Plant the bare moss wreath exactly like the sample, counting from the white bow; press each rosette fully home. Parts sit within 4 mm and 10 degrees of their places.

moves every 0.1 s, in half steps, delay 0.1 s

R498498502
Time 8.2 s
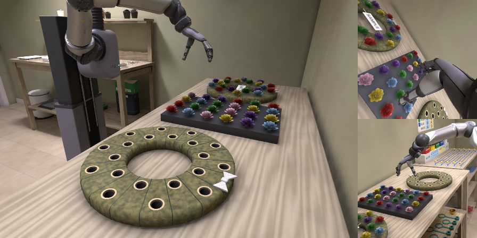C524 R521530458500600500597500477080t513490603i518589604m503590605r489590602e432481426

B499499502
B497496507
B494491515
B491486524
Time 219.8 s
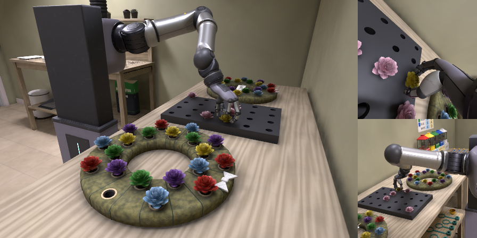C524 R543571410500600500570500428044t512510604i520566606m505567606r492534555e526494491

R485418487498506500500i500496500m500496500
R465412461500518500500r500500498
R441416431500532500500t501506500i499495500m500496499r500500498
R416440402500544500500r500500498
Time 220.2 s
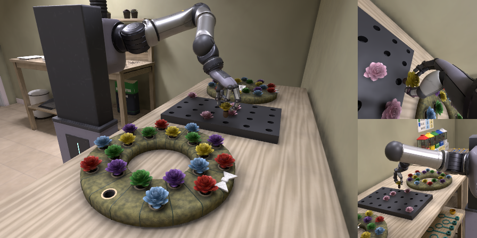C524 R541558407500600499567500426040t512512604i520565605m505565606r492534552e525490493

R400466383500554500500
R390488375500558500500i500497499r500501498
R387496372500560500500
R387498372498558500500
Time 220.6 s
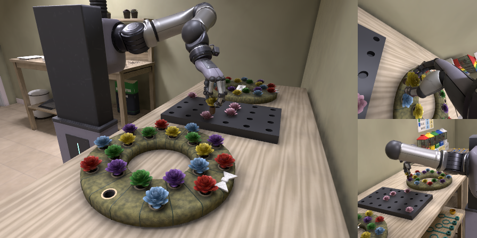C524 R525551389500600500543500410039t513512605i520564605m505564605r492534550e527492480

R387498372498558500500t500508499i500496500m500496500r500501499
R387500372498558500500
R387500372498560500500
R389502373498560500500
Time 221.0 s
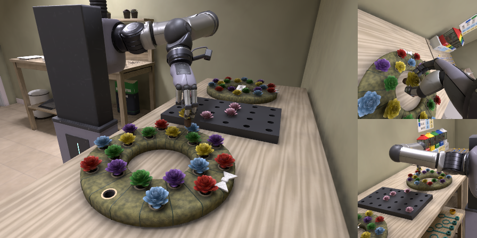C524 R506551366500600500509501400038t513513604i520564605m505564605r492535548e528501458

R389504373498560500500
R392512377498558500500
R395518382498554500500
R407520398498548498500e408534400
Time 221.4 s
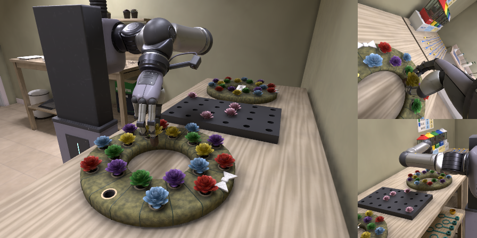C524 R487552344499600501474500404037t513514604i520563605m505563605r492535548e518515436

R421516415498540498500
R443506437498530498500
R459502456498522500500
R478504476
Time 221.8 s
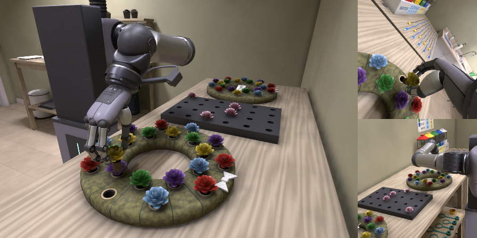C524 R473555327500600501450500413036t513514604i520563605m505563605r492536548e503520420

R492506490
R498504500
R498500502498500498500
R499498504
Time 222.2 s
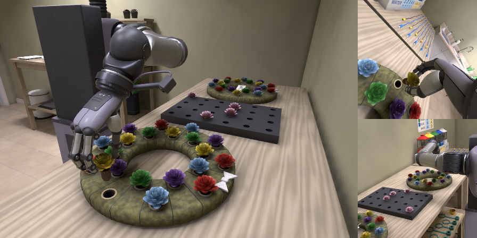C524 R470556324499600500446500416036t513514604i520563605m505563605r492536548e498521417

hold
R499498504500500500500
R500502502
R500518502
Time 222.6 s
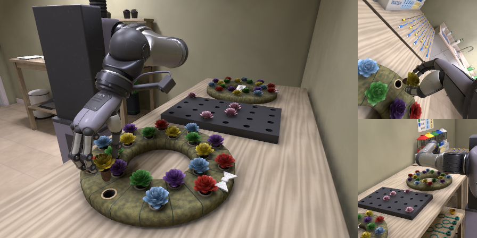C524 R470556324500600500445500416036t513514604i520563605m505563605r492536548e499521417

R502536500t500507499i500496499m500495499
R500548500
R500552502
R498546502
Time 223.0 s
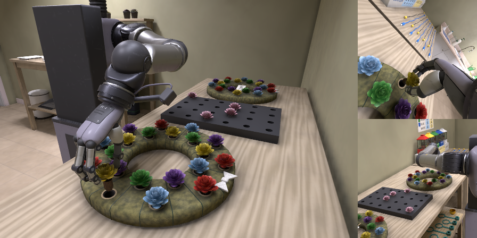C524 R471562323500600500445500416036t512514604i520562605m505562605r492536548e498522417

R499538504
R498526502
R500518502
R500510502
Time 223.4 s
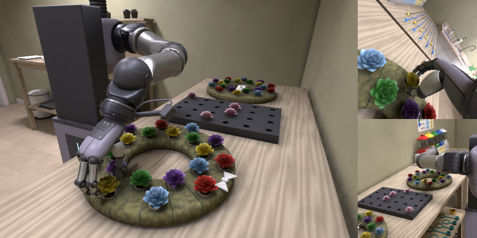C524 R470569324500600500445500416038t512512604i520563605m505563605r492536548e498524418

hold
Rt502511499i499496500m500496499
hold
hold
Rt501506500i500497500m500497500
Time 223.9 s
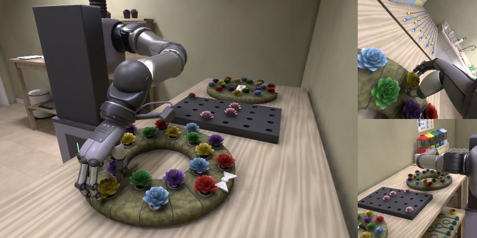C524 R471570324500600500445500416041t512511604i520565605m505564605r492536548e498524417

R500498502t499500500i500499500m500499500
Rt500499500i500501500m500501500
R500496502t500498500i500503500m500503500
R498494502t500497500i500504500m500504500e498506500
R498490502t500495500i500506500m500507500r500499502
R499480504t501497500r500499504
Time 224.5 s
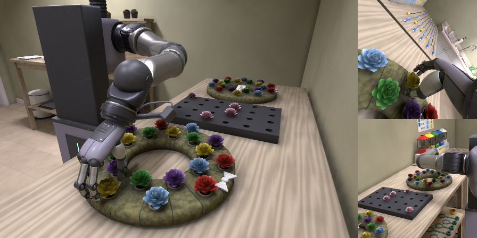C524 R471569323500600500445500416048t512507604i520568606m505568606r492535548e498524418

R499468504t501500500m500503500r500499505
R498458502r500499505
R498454502
R498466502m501500500
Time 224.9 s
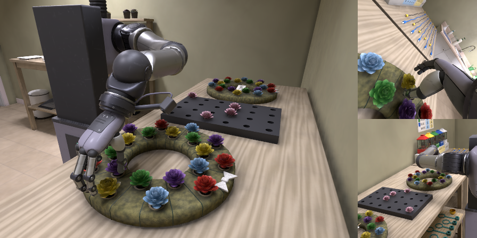C524 R471564323500600500445500416053t513506604i520572606m505572606r492534554e498524418

hold
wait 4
R499496504
hold
hold
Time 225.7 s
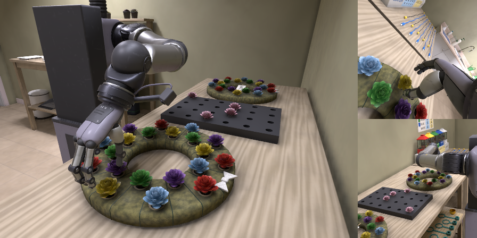C524 R471561323500600500445500416053t513506604i520572606m506572606r492534555e498522417

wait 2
Rt514508501i500508499m500503500r500500501
Rt535525495i501524494m499513500r500499513
Rt545545482i502540483m499533497r497521540
Rt532559467i502538479m498548485r494564540
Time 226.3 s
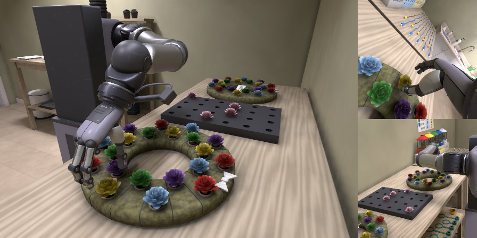C524 R471561324500600500445500416052t520510605i520576605m506574606r492533556e499522417

Rt500561461i501522485m499541480r494582516
Rt487541471r496569487
Rt486519488i500504496m500505495r500527487
Rt496500502i497494506m499493506r500507495
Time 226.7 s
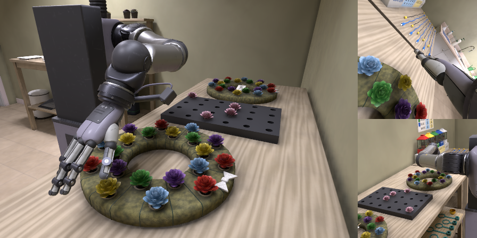C524 R471561324500600500445500416031t560577568i523617586m504623591r486601597e499522417

Rt498488509i492470520m499460519r501484509
Rt491476512i491441523m500424502r503442510
Rt480466507i495435513m502422470r505421482
Rt473464497i500451502m502451460r505438461
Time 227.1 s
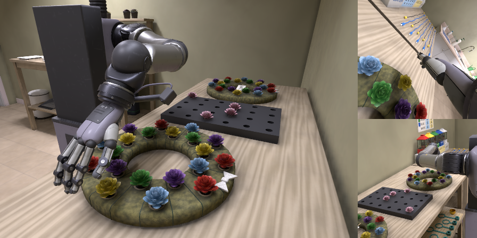C524 R471561324500600500445500416000t546575572i515590604m503585606r487595598e499522417

Rt480474494i502474496r503473460
Rt487485497i500491498
Rt495494498i500496499m500499495r500500493
R499498504500498500500m500500496r500500497
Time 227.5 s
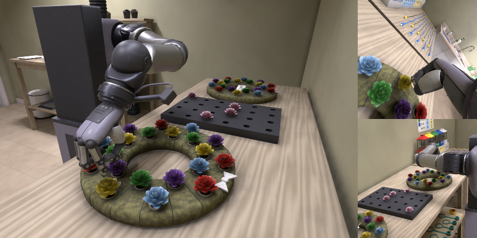C524 R471561324500600500445500416000t522539571i514542605m505536566r492533558e499522417

R497502505500490500500t499499499
R497504507500480500500t499499499
R497504507500472500500t499499499
R497502507500468500500t499500498
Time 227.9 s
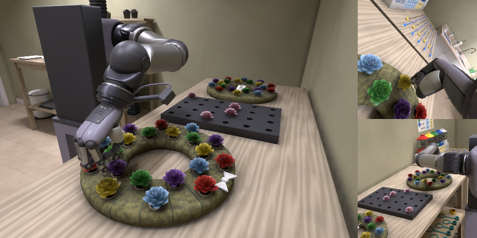C524 R470561324500600500448500415000t519537570i514541605m505536563r492534555e499522418

R497506505500476500500
R497516505500486500500t499500499
R499530504500494500500e498514502
R499540504e496522501
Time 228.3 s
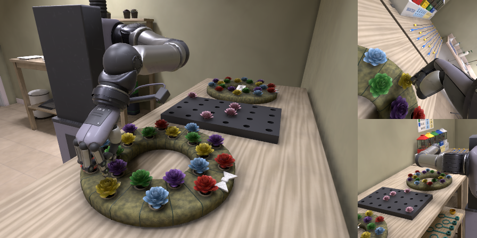C524 R470563324500600500463500407000t518537568i514540605m505536563r492533555e500522418

R498536502e497516503
R501532504e496512501
R501532504
Ri499503501
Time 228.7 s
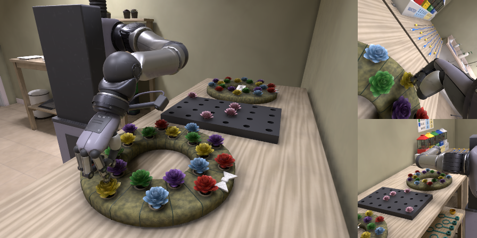C524 R470566324499600498464498407000t518537568i515538604m505536563r492533555e499524418

hold
hold
R504510507i499505502
R503490512504498499500
R503480532504492499500i499505502
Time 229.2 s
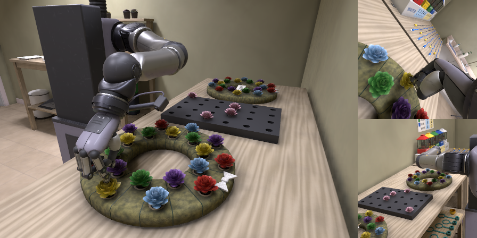C524 R470566324499600498464498407000t518537568i515537604m505536563r492533555e499524418

R502472555502484500500i499504501
R501474578500478500500i500501500
R499484584500476500500i500499500
R500504566500480500500i500498499
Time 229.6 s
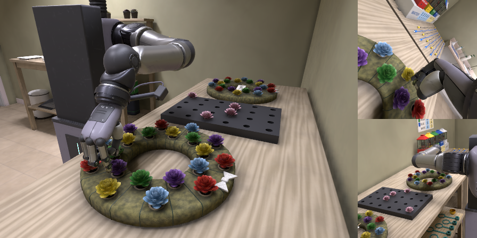C524 R470563331500600500471500404000t518537568i514542605m505536563r492533555e506521422

R499516539
R500532516i500499500
R497538507500498500500
R499536504
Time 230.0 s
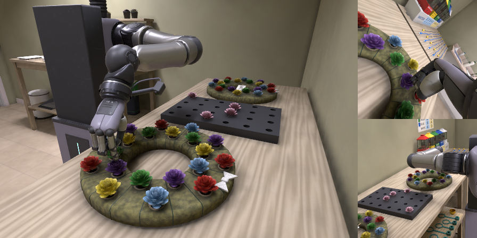C524 R470565340500600499480499402000t518537568i514541604m505536563r492533555e511520427

R501534506i500501500
Ri500502501
R501532506506500499500
Ri500501500
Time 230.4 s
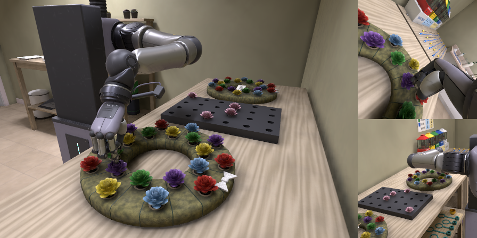C524 R470566339499600497480497402000t518537568i515538604m505536563r492533555e511520427

Ri499503501
R502532508
R502528508i499502501
R502512508i499503501
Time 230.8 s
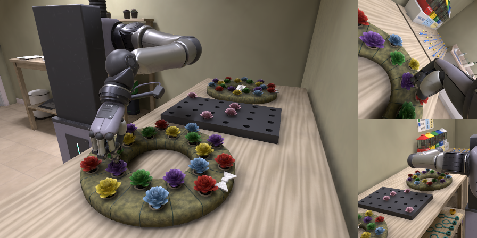C524 R470566339500600497480497402000t518537568i515538604m505536563r492533555e510520427

R496492509i499505501e500506502
R476480512504496499500
R448472516502490500500i499505501
R426474519500486500500i499503501
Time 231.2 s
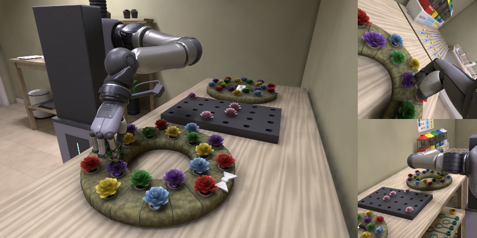C524 R470566340500600500481500402000t518537568i515540604m505536563r492533555e510521427

R419486520500486500500i500501500
R438502516500488500500
R463516510
R485530505
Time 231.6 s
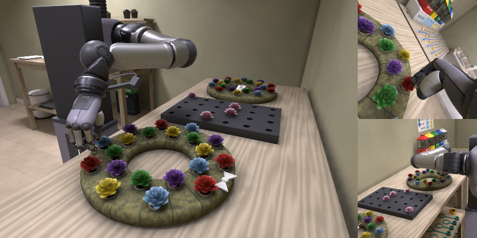C524 R457563343500600500489500401000t518537568i514540604m505536563r492533555e505522422

R495540503
R498536502
R499534504i499504502
Ri499505502
